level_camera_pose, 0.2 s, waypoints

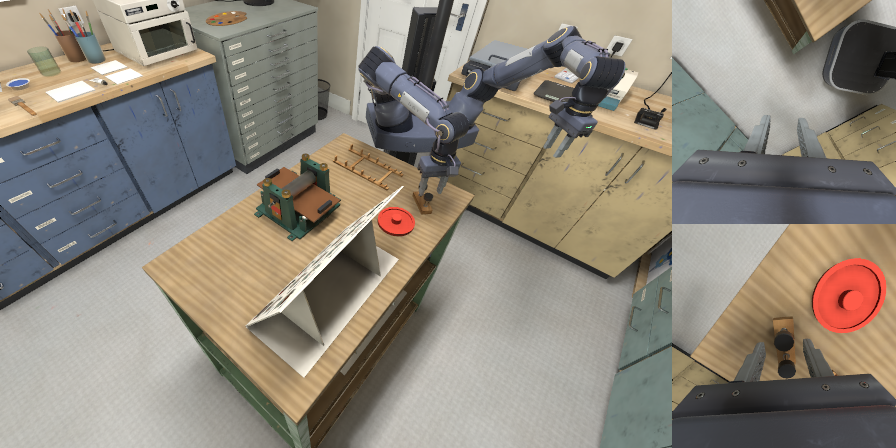R 328 688 779, 0 100 0, -99 0 -16, 50. L 670 546 819, 0 100 0, -21 0 98, 36. Base. Camera 777, 3 74 67, 100 -4 0
R582672445500600500401500484050 L667637455500600500479500598036 B500500500

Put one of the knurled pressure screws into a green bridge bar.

R582676445500600500401500484050
